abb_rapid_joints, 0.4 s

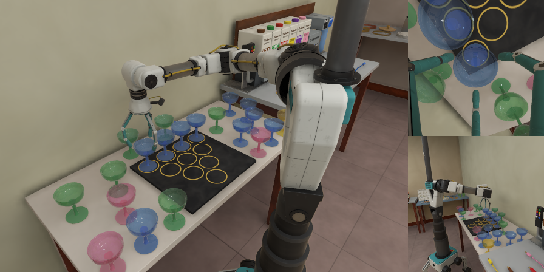R joints 71 53 -75 109 77 -92 -36, 568 -266 138, 0 0 -100, 0 100 0, 97, tips 0 -55 200, 48 28 200, -48 27 200. Torso joints 345. Base. Camera 137 582 771, 18 -82 -55, -98 -22 0
MoveAbsJ [70.7,52.9,-74.6,108.7,76.7,-91.9,-36.5], vmax, fine, tool0;
g_MoveTo 97.3;
Set_thumb [0.0,-54.8,199.5];
Set_index [47.9,27.5,199.7];
Set_middle [-47.8,27.4,199.6];
Set_torso [344.9];
Set_base [0.0,0.0,0.0];

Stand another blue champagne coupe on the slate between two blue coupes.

MoveAbsJ [73.5,48.1,-74.9,116.2,78.7,-96.2,-24.4], vmax, fine, tool0;
g_MoveTo 99.3;
Set_thumb [0.0,-55.3,199.5];
Set_index [48.5,27.9,199.6];
Set_middle [-48.5,28.0,199.6];
Set_base [0.1,-0.3,0.0];
